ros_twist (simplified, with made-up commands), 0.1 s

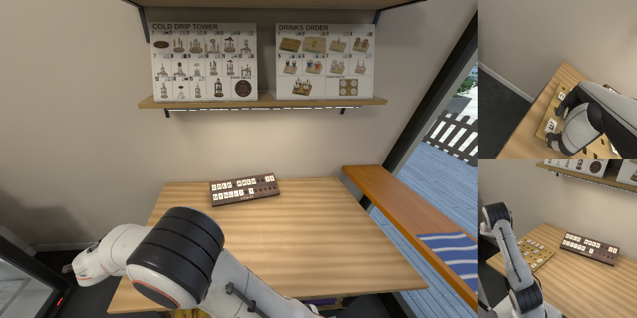R 402 549 60, 1 1 -100, 100 0 1, 27, tips 21 33 177, 21 101 178, 9 61 105, -14 57 94, -30 55 84. Base. Camera 29 153 805, 82 -6 -56, -7 -100 0

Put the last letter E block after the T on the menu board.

twist: {linear: {x: 0.002, y: 0.000, z: -0.010}, angular: {x: 0.00, y: 0.00, z: 0.00}}
gripper: {position: 0.026}
thumb: {thumb_x: 0.000, thumb_y: 0.015, thumb_z: 0.000}
index: {index_x: 0.000, index_y: 0.000, index_z: 0.000}
middle: {middle_x: 0.000, middle_y: 0.000, middle_z: 0.000}
ring: {ring_x: 0.000, ring_y: 0.000, ring_z: 0.000}
little: {little_x: 0.000, little_y: 0.000, little_z: 0.000}
cmd_vel: {linear: {x: 0.000, y: 0.000}, angular: {z: 0.00}}
